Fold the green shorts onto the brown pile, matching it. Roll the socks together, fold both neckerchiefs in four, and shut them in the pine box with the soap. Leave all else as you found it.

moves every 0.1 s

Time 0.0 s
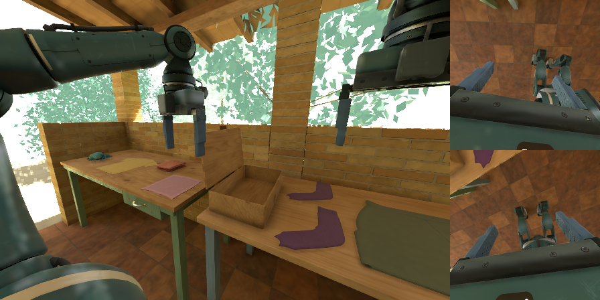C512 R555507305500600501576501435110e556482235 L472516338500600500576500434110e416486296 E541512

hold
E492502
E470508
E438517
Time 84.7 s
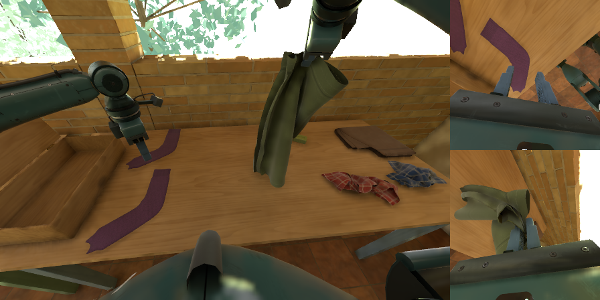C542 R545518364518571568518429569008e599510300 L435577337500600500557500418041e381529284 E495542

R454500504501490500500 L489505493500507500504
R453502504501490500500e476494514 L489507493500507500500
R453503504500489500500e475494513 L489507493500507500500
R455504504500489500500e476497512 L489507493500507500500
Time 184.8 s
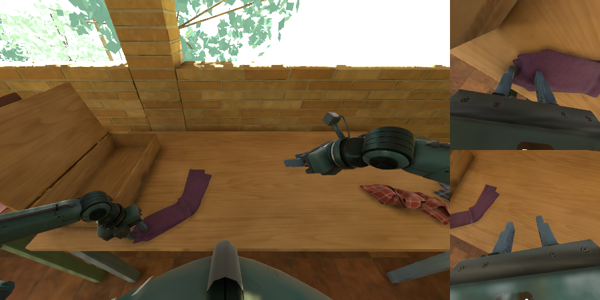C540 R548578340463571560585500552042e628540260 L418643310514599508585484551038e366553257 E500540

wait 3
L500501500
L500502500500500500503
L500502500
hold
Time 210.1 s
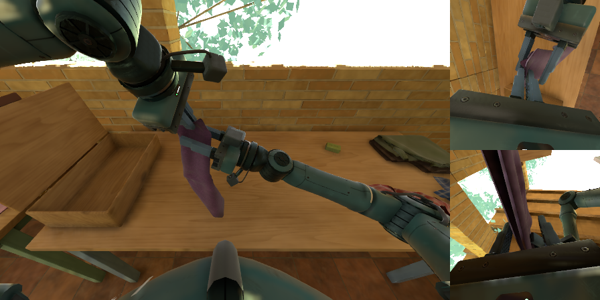C540 R473545328407474525474501403049e594576291 L477540326515582555479557421005e395507293 E500540

L497501502
L497501502
hold
hold
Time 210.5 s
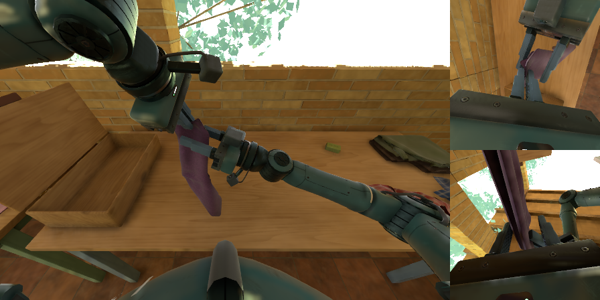C540 R473545328407474525474501403049e594576291 L476540327515582555479557421005e394507293 E500540

hold
R500500500500500500491
hold
hold
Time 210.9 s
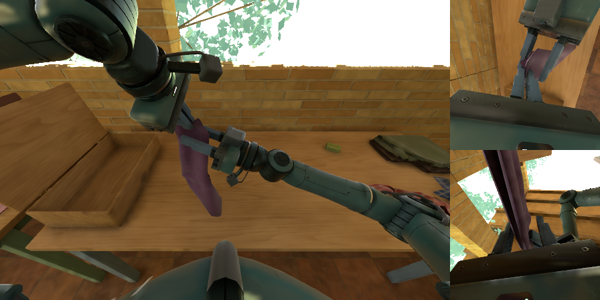C540 R473545328407474525474501403040e594576291 L476540327515582555479557421005e394507293 E500540

hold
R500500500500500500490
hold
hold
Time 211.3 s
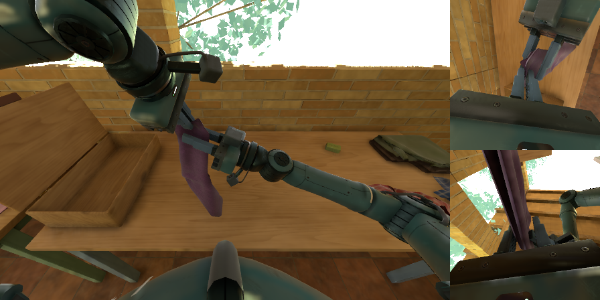C540 R473545328407474525474501403030e594576292 L476540327515582555479557421005e394507293 E500540

hold
R500500500500500500490
hold
hold
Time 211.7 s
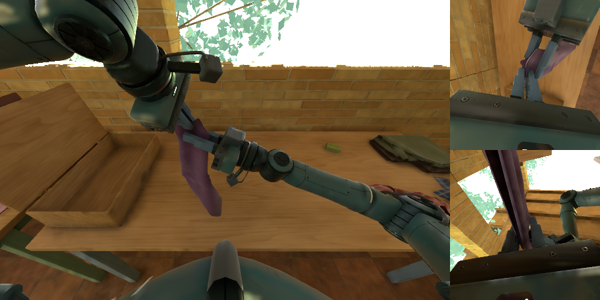C540 R473545328407474525474501403020e594576292 L476540327515582555479557421005e394507293 E500540

hold
R500500500500500500490
hold
hold
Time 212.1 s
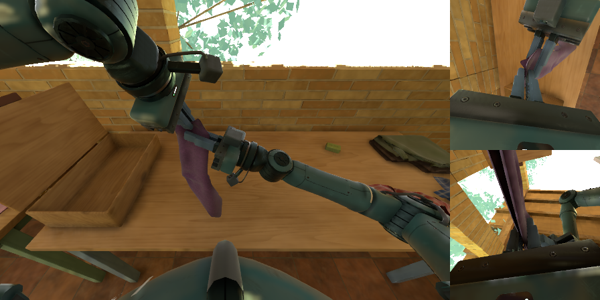C540 R473545328407474525474501403009e594576292 L476540327515582555479557421005e394507293 E500540

hold
R500500500500500500491
hold
hold
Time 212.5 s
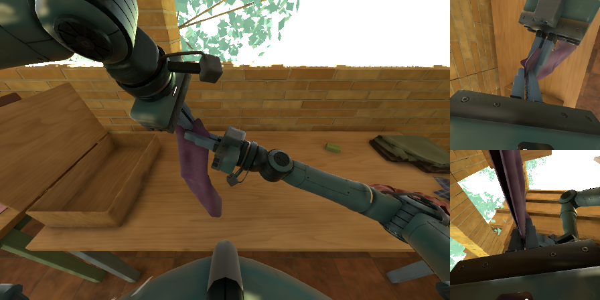C540 R473545328407474525474501403004e594576292 L476540327515582555479557421005e394507293 E500540

hold
hold
hold
hold
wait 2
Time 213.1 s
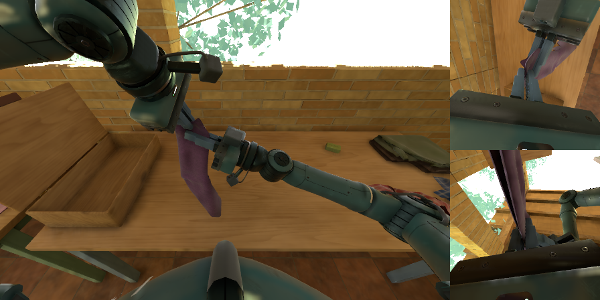C540 R473545328407474525474501403004e594576292 L476540327515582555479557421005e394507293 E500540

hold
hold
hold
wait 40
L500499500500500500510
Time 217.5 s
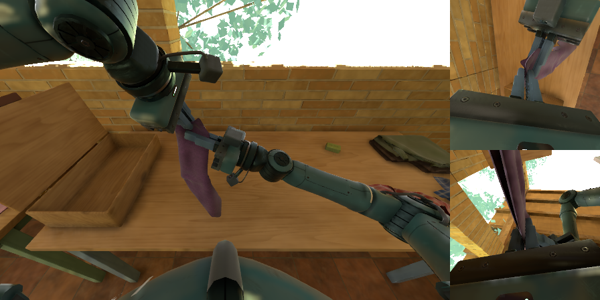C540 R473545328407474525474501403004e594576292 L476540327515582555479557421007e394507293 E500540

L500498499500500500515
hold
L500499499500500500510
L500499499
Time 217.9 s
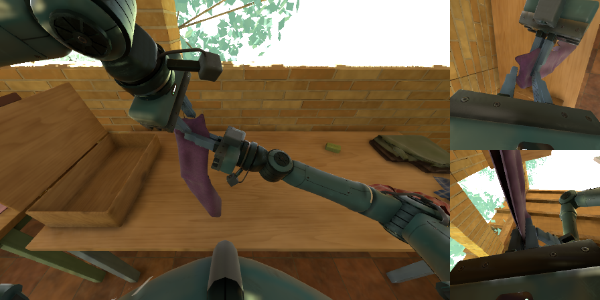C540 R473545328407474525474501403004e594576292 L476539327515582555479557421030e394507293 E500540

L500498499
hold
hold
hold
L495493498500500500505
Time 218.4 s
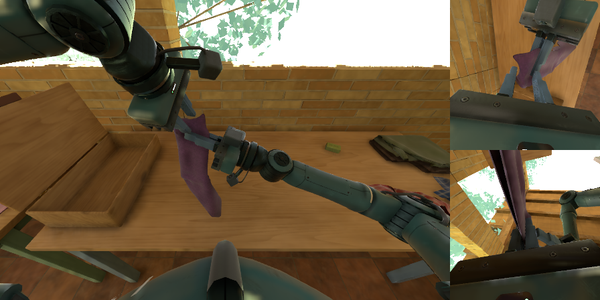C540 R473545328407474525474501403004e594576291 L476539327515582555479557421030e394507293 E500540

L488486497500500500517e490495489
L481480496
L475480496499500499511
L470489497495501497500
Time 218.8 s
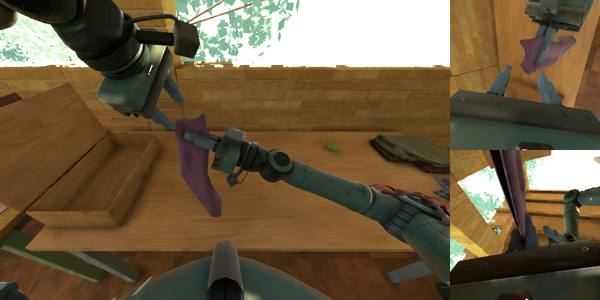C540 R473545328407474525474501403004e594576291 L469532325515582555479557421055e388506287 E500540

L467501500490502495505
L465512503487502493500
L464519505485502491505
L466524506485502491500
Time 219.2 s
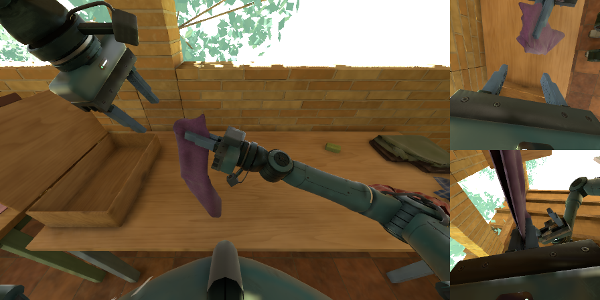C540 R473545328407474525474501403004e594576291 L454535326526588539482544412065e376517278 E500540

L470527506485502492506
L479530506485502492500
L488531506485502491500e493516493
L496532505487503490500e496513496
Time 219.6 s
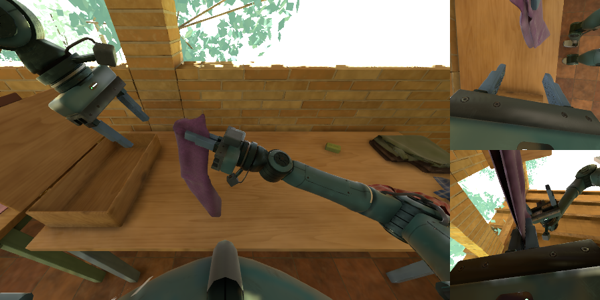C540 R473545328407474525474501403004e594576291 L445547328539591518483526405071e371526273 E500540

L501534504489504490504
L502539503490504489500
L502543503490504489503
L502547503490505489500
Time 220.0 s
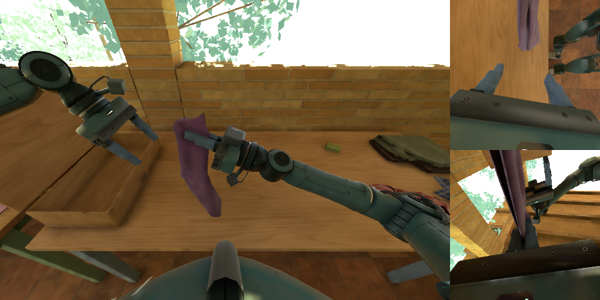C540 R473544328407474525474501403004e594576292 L445564330554584500481513403078e370533272 E500540

L503549503490505489500
L502547502491504490500e502517504
L502542501492503491500e503514505
L501533501494502493500
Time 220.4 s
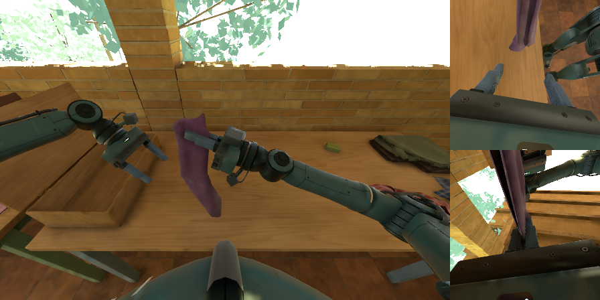C540 R473544328407474525474501403004e595576292 L446583331566574486476503403078e371541274 E500540

L501524501496502496503
L500512501
hold
hold
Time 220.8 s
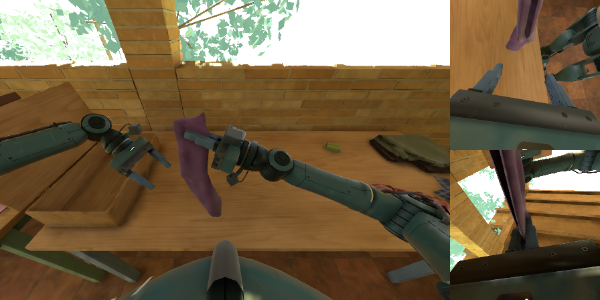C540 R473544328407474525474501403004e595576292 L446590331568571482474500403081e372544276 E500540

hold
hold
hold
L501502497500497499500
L501505494500495498500
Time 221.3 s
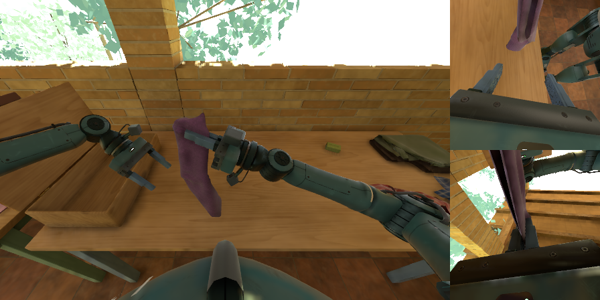C540 R473544328407474525474501403004e594576292 L447590330569570484477500403081e371544275 E500540

L501508491500492496500
L502510489500489495497
L503513487500487495500
L505514486500485495500
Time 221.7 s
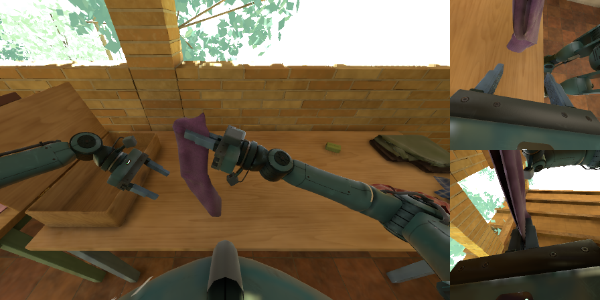C540 R473544328407474525474501403004e595576292 L448595325576565496493502400078e368545266 E500540

L506514486500485494500
L507514486500485494500
L507515488500484494500
L508514490501484494497
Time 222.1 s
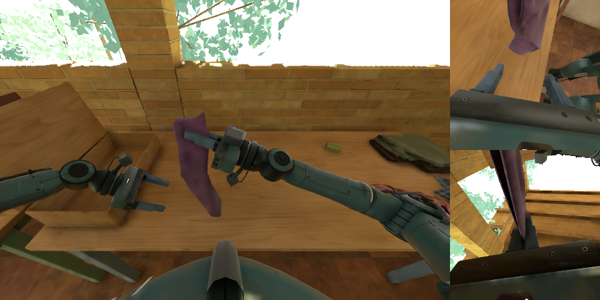C540 R473544328407474525474501403004e595576292 L451601320580558515517501401077e364545256 E500540

L508514491501485494500
L508514493500485495500
L509514494501484496500
L510514495502484497500
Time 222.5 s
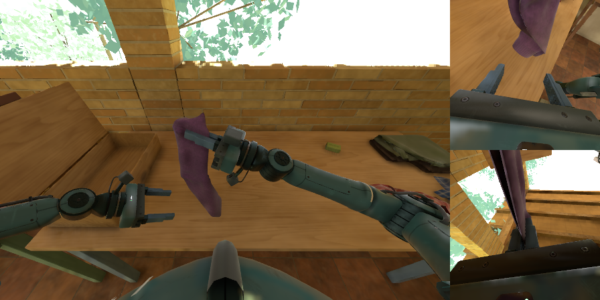C540 R473544328407474525474501403004e595576292 L455607317578552534539501408075e363546251 E500540

L509512497502487498500e501498506
L510506498502491497500e502494513
L514501498502493495500e504491520
L511504498501492497497e505488525
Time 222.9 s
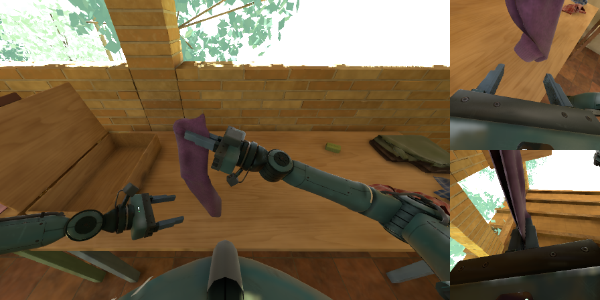C540 R473545328407474525474501403004e594576291 L460610316576547546552500415075e364545256 E500540

L511510498501489499500e509492532
L514515498502485500500e514507535
L520515497502484499500e517520535
L523514497502484498500e520533531
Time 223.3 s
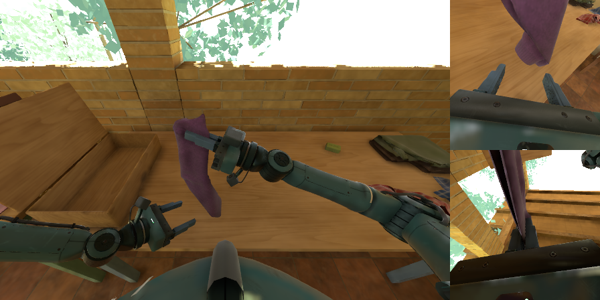C540 R473545328407474525474501403004e594576291 L467615315565545562569501428072e369547270 E500540

L523512499502485497500e521539524
L521510500502487497500e521538518
L516506500502490498500e519529514
L511504500501493499500e515520510
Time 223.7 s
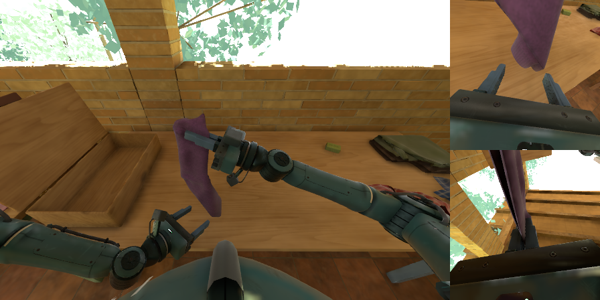C540 R473544328407474525474501403004e594576292 L475619315554541573580500441072e378561279 E500540

L506502501500496499500
L502501501500498500500
L500500500
hold
hold
